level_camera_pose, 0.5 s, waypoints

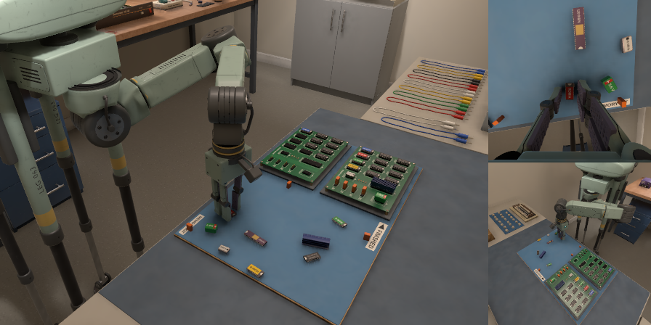R -27 554 639, 0 100 0, -73 0 -69, 27. Base. Camera 585, 0 56 83, 100 -1 0
R493638410500600500427500431027 B500500500

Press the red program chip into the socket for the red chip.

R493639410500600500427500431000
